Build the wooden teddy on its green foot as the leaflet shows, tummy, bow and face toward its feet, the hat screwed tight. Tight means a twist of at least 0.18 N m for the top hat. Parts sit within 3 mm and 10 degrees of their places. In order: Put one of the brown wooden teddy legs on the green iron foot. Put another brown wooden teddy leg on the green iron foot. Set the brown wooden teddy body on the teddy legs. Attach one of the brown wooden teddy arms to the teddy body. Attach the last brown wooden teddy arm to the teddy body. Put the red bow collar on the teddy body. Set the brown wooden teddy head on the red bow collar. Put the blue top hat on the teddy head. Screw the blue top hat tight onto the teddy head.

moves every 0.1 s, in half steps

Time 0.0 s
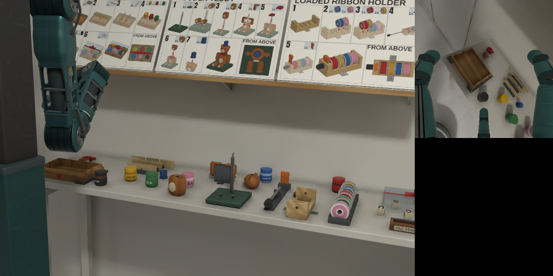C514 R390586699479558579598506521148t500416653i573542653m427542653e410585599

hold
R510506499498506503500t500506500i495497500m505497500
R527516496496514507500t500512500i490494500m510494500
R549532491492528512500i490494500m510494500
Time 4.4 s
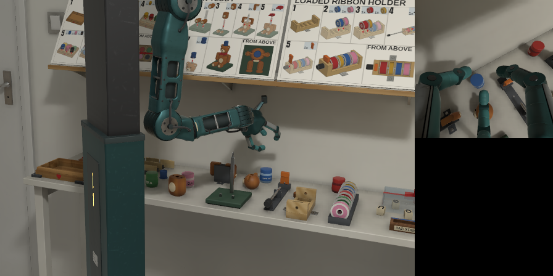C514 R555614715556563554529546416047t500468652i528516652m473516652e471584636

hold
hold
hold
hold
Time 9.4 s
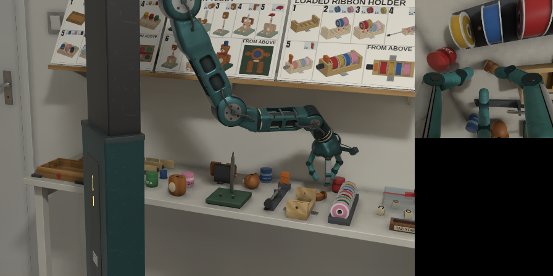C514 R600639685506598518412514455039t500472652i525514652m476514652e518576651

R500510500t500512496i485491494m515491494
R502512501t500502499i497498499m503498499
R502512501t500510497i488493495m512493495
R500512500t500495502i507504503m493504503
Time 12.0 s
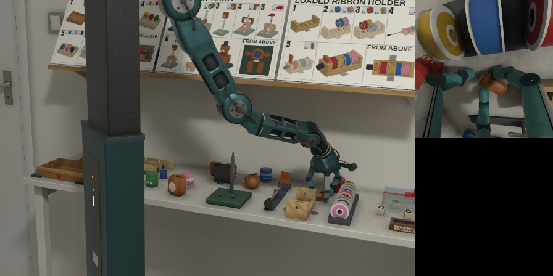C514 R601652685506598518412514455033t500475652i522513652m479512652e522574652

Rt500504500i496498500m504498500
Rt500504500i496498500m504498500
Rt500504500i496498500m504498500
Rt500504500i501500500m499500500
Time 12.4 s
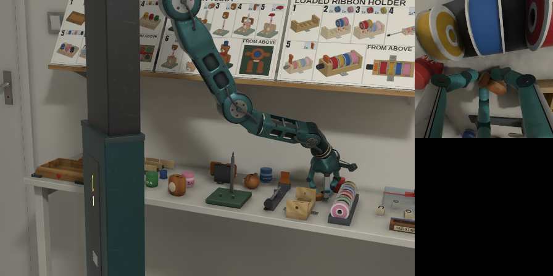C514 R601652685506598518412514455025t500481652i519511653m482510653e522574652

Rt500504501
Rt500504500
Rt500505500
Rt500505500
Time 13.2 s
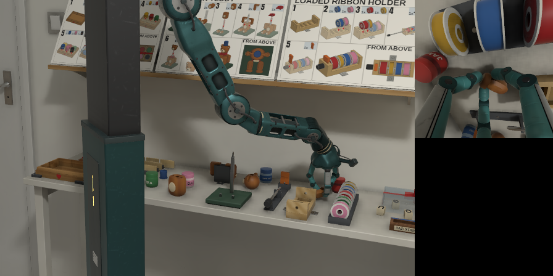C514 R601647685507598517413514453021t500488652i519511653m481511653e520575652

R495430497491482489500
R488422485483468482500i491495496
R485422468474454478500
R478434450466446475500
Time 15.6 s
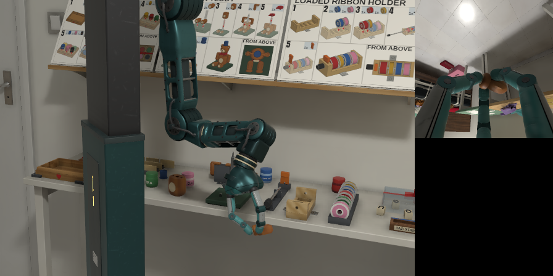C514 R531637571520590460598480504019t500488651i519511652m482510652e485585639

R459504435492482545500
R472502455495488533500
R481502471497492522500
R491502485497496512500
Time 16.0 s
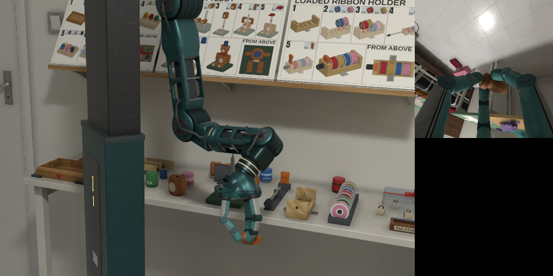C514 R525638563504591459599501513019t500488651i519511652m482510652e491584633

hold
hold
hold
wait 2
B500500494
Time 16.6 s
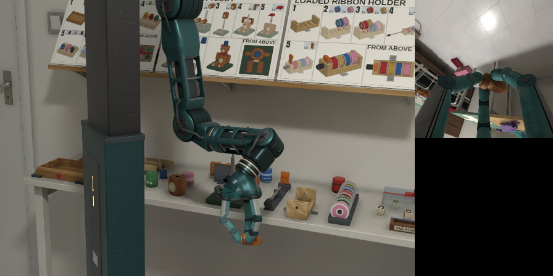C514 R525638562503591458599502513019t500488651i519511652m482510652e491584633

B500500484
Rt500504499i491495496 B500500471
R498500499 B501500460
B500500451
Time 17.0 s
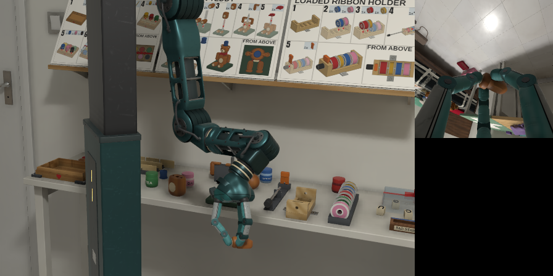C514 R519638558500591458600502505019t500488652i519511652m482510652e491584631

B500500443
R498500499 B500500435
B500500429
R500500500502502501500 B499500426
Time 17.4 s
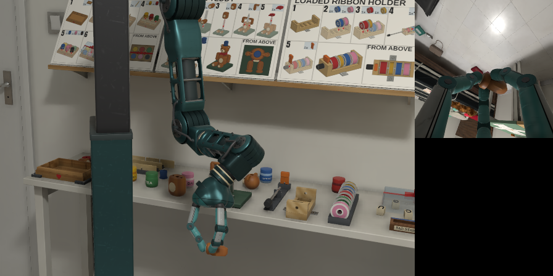C514 R502638548491591459599502483019t500488652i518511652m482510652e491584626

B499500422
R500498500500500500500 B499500421
B498500422
B498500426
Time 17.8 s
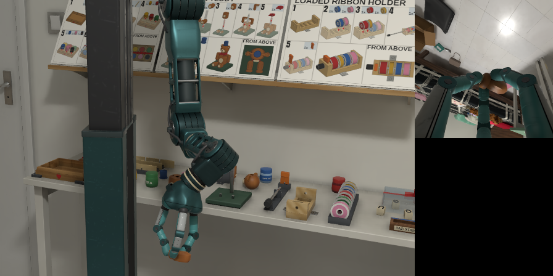C514 R481638541481591463592503460019t500488652i518511652m482510652e488584619

B499500429
B499499436
B499499444
B499499454
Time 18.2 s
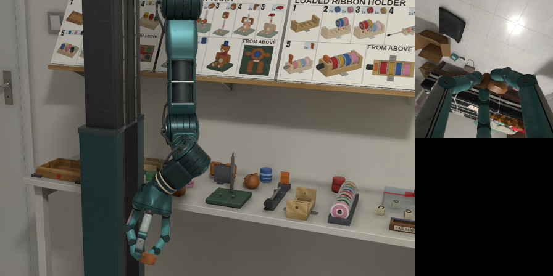C514 R463638540475591467583503444019t500488652i518511652m482510652e485584615

B499499463
B499499474
B499499485
R503500499 B497499496
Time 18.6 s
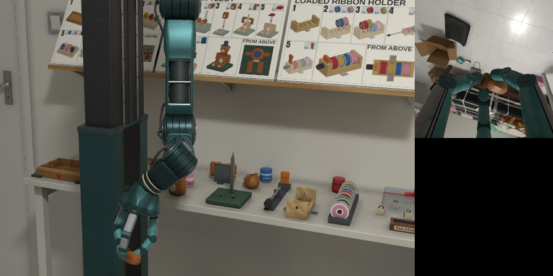C514 R457638540473591469579503438019t500488652i518511652m482510652e483584613

B488499501
B474499500
B461500493
B451501488
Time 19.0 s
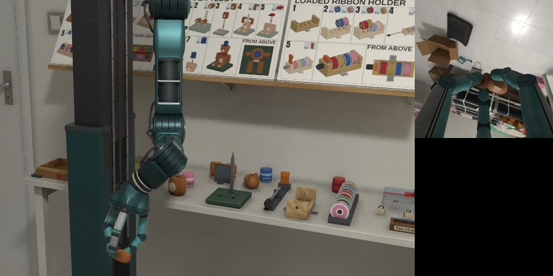C514 R448638543473591469580503440019t500488652i518511652m482510652e474584616

B443501489
B439501491
B438501492
B441502492
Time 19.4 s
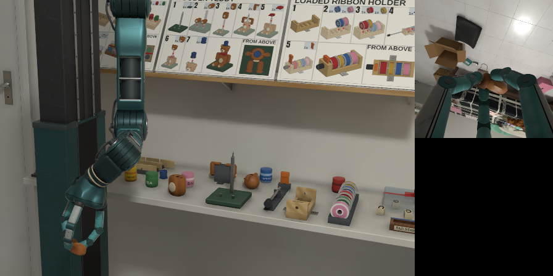C514 R424638550473591469579503439019t500488652i518511652m482510652e450584623

B446502493
B455502496
B467502498
B480502499
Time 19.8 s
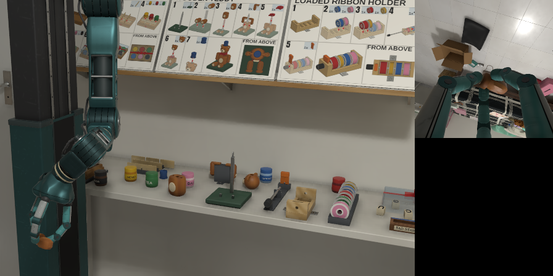C514 R402638557473591469578502438019t500488652i518511652m482510652e430584629

hold
B500502506
B502502512
B500502519
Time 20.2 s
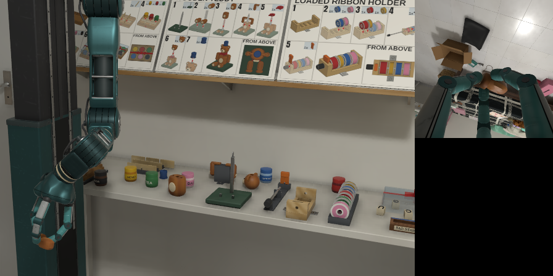C514 R404638557473591469579503439019t500488652i518511652m482510652e429584630

B500502524
B500502529
B500502534
B499502540
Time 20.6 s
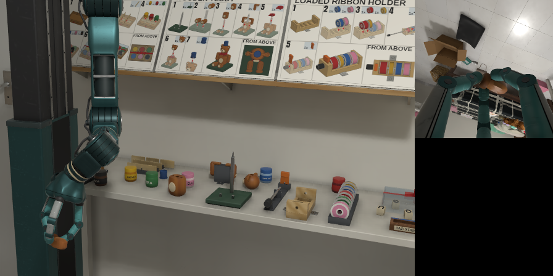C514 R411638557476591466584502446019t500488652i518511652m482510652e431584632

R503500499 B500502545
R502500501 B500502550
B500502554
R500500500500498500500 B500502559
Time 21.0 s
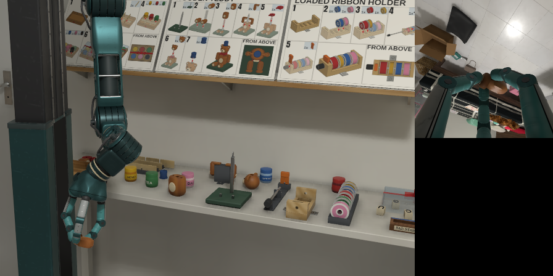C514 R427638559482591463592503461019t500488652i518511652m482510652e433584635

R500500500 B500502564
B499502567
B499502570
B499502574
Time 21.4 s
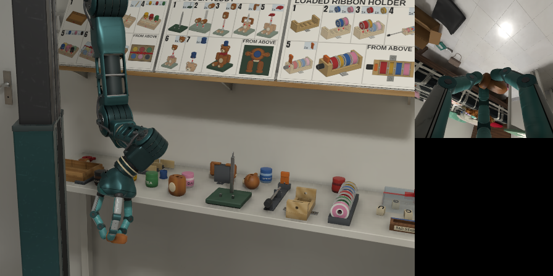C514 R444638563489591460598503479019t500488652i518511652m482510652e436584641

B500502577
B499502580
R502500501 B499502581
B499502584
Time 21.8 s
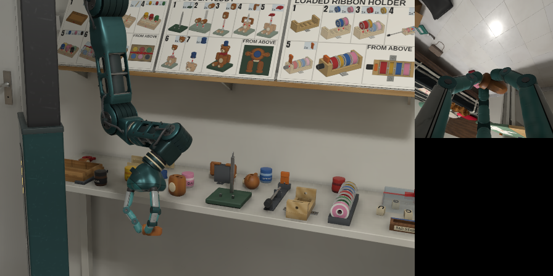C514 R466638576500591459600503506019t500488652i518511652m482510652e438584647

B500502585
B499502585
B499502585
B499502586
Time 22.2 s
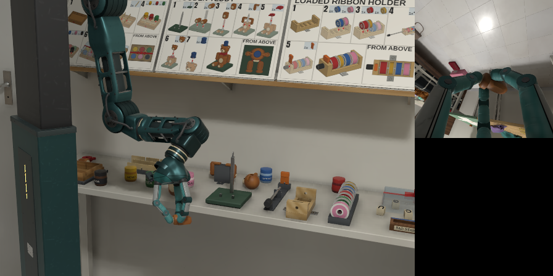C514 R484638593511591460595503531019t500488652i518511652m482510652e438584655

B499502586
B498502584
B498502583
B498503581
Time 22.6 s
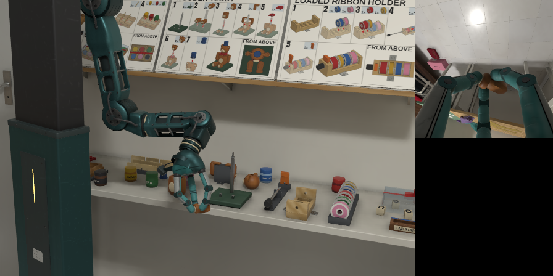C514 R496638614520591464584503554019t500488652i518511652m482510652e436584662

Rt500505497i492494496m508495496 B498503579
B498503576
B498503574
B498503570
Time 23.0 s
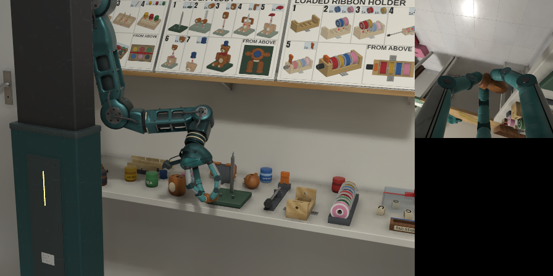C514 R502638635528591469570503572019t500488652i518511652m482510652e433584668

B498503566
B498503562
B498504558
B498504554
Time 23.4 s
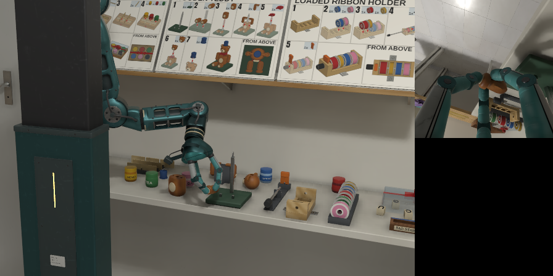C514 R504638652533591475555503583019t500488651i518511652m482510652e429584672

B499504549
B499504543
B499504537
R499500497 B499504532
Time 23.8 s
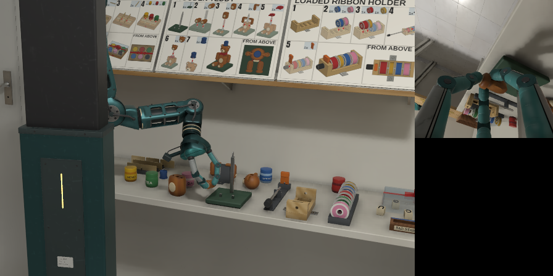C514 R503638662536591479546503589019t500488651i518511652m482510652e426584674

R499500497 B500504527
B500504520
B500504513
B500504507
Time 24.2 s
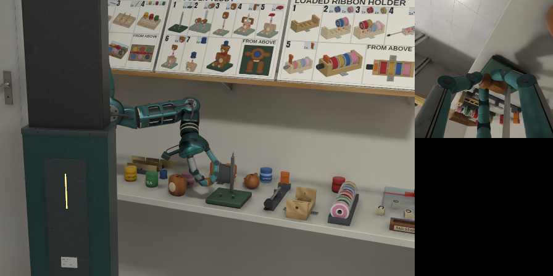C514 R502638668537591481539503592019t500488651i518511652m482510652e425584675

R501500498
Ri492494496m508495496
Ri492494496m508495496
Ri492494496m508495496
Ri492494496m508495496
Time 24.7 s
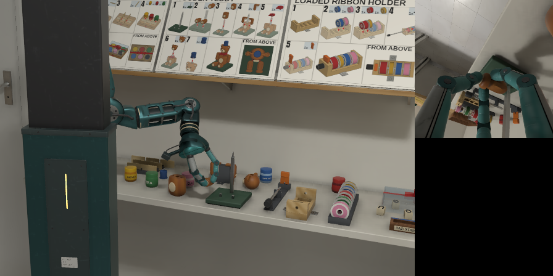C514 R502638668537591482539503592019t500488652i518511652m482510652e425584675

Ri492494496m508495496
Ri492494496m508495496
Ri492494496m508495496
Ri492494496m508495496
Ri492494496m508495496
R504498501501500503500i492494496m508495496 B500500500
R517496499505500511500i492494496m508495496
R530498498510498521500t500504498i492494496m508494496
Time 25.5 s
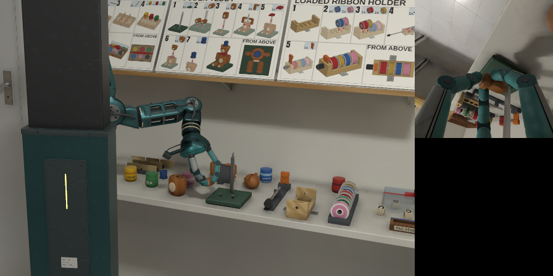C514 R504638668534592483539503592019t500488652i518511652m482510652e428583675

R543500497515496529500i492494496m508494496
R544504498515496529500i492494496m508494496
R533518500510496521500i492494496m508495496
R518528502504496512500i492494496m507494496
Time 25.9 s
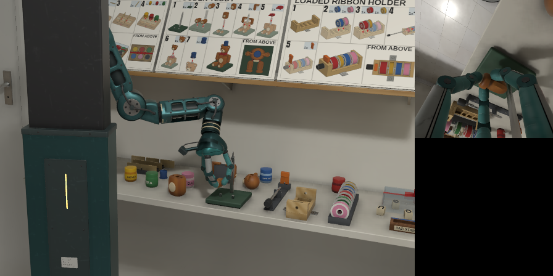C514 R512640668516598493536501593019t500488652i518511652m482510652e444578677

R505528503i492494496m507494496
R501522503i492493496m507494496
Ri492493496m507494496
Ri492493496m507494497
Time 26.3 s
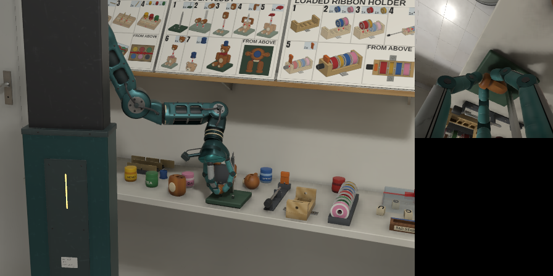C514 R512644668514599493535501594019t500488652i518511652m482510652e446577677

R502500501i492493496m507494497
Ri492493496m507494497
Ri492493496m508494496
R500500500i492493496m508494496
R500504500i492493496m508494496
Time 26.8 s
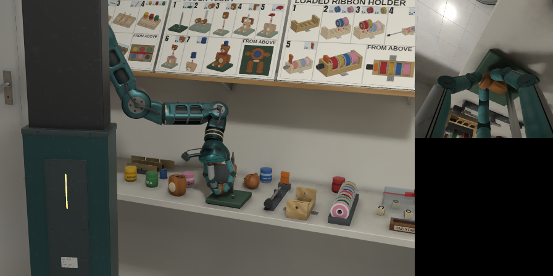C514 R512644668514599493535501594019t500488652i518511652m482510652e446577677

R500506500i492493496m508494496
R500508500i492493496m508494496
R500510500502498501500i492493496m508494496
R500512500i492493496m508494496
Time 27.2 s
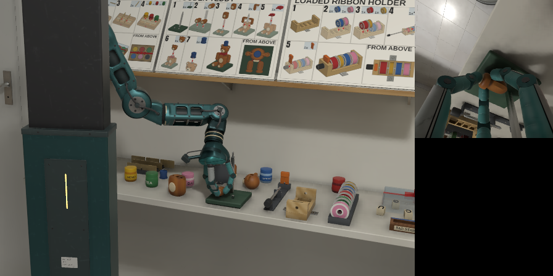C514 R512646668514599494535501594019t500488652i518511652m482510652e447577677

R500512500500500500500i492493496m508494496
R500512500i492493496m508494496
Ri492493496m508494496
R500502500i492493496m508494496
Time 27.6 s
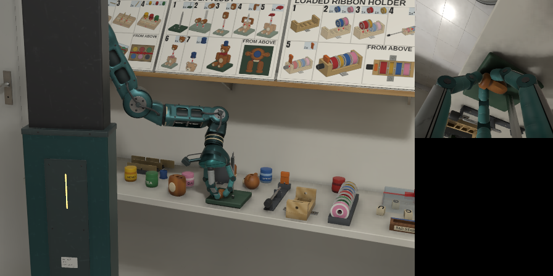C514 R512648668514599494535501594019t500488652i518511652m482510652e447577677

Ri492493496m507494496
Ri492493496m507494496
Ri493494497m507494497
Rt500502500i497497499m503497499
Rt500499500i501500500m500500501
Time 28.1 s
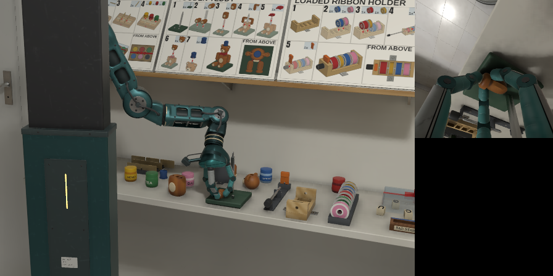C514 R512648668514599494535501594020t500488652i518511652m482510652e447577677

Rm499501500
Rt500498500i502501500m499501500
Rt500498500i502501500m498501499
Rt500496500i504502500m497502500
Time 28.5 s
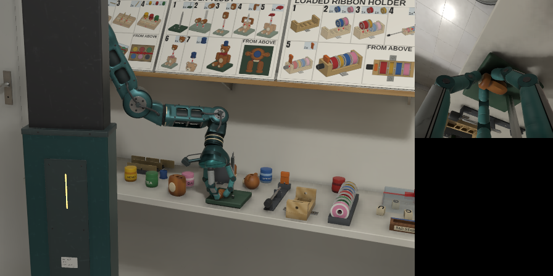C514 R512649668514599494535501594024t500486652i520512652m480511652e447577677

Rt500491500i504503500m496503500
Rt500491500i504503500m497502500
Ri504502500m499500500
Ri504502501m501499500
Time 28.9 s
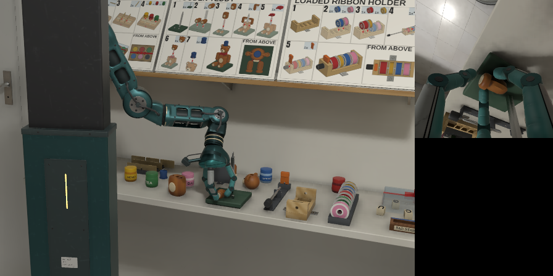C514 R512648668514599494535501594035t500476652i524514652m477513652e447577677

R500494500
R500484500
R498474499i499500500
R500468500i497498500
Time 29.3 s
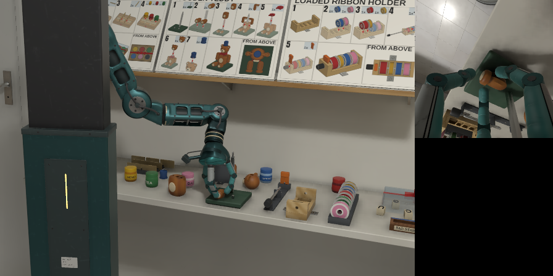C514 R512645668514599494535501594037t500476652i526515653m478513652e446577677

R500474500i496498500
Ri496498500
hold
hold
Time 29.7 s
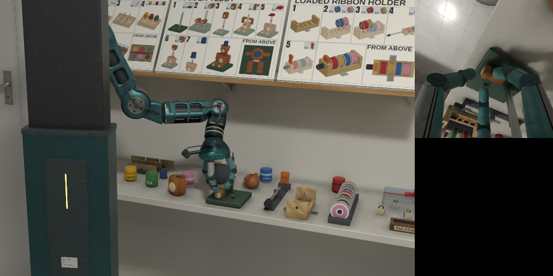C514 R512642668514599494535501594033t500476652i522513653m478513652e446577677

R485492505497494498500t500498500i501500500m499501500
R463482512493486493500t500492500i506503500m494504500
R437470526487474491500
R418458542481460490500
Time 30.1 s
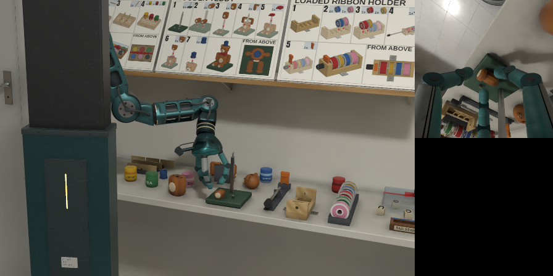C514 R505638671519598490525505597043t500470652i526515653m474515652e435581677

R403454560474446488500
R398456574473434487500
R399464584475428491500
R402472591478424493500
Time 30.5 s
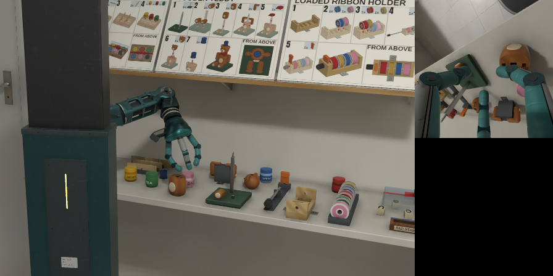C514 R485629686534593484481524595048t500468652i528516653m472516652e411585671

R404480595481422497500
R406486596483422501500
R406490596486422503500
R405492598488422507500
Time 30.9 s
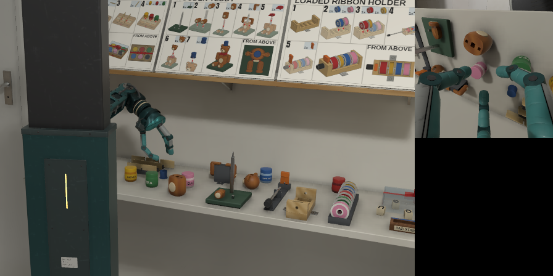C514 R467625704542590491439535571048t500468652i528516653m472516652e408584660

R403494597489422509500
R401498593491422511500
R398500589493420510500
R397500588495418511500
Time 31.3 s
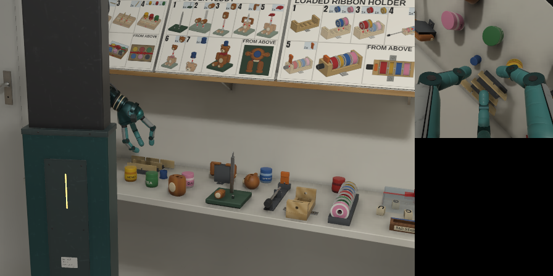C514 R443624727536593509407535516048t500468652i528516653m472516652e412584659

R396504585494418513500
R396506582493420514500
R396510578490420515500
R397512576491418513500
